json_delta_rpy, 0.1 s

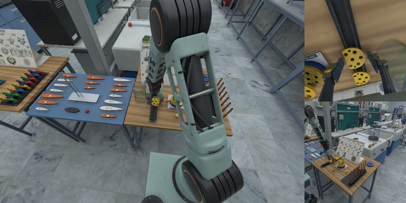R 481 182 36, 26 0 -97, 0 100 0, 74. Base. Camera -7 144 704, 58 7 -81, 12 -99 0

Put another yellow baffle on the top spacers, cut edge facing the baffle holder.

{"arm": {"position": {"x": -0.4, "y": -0.1, "z": -0.6}}}
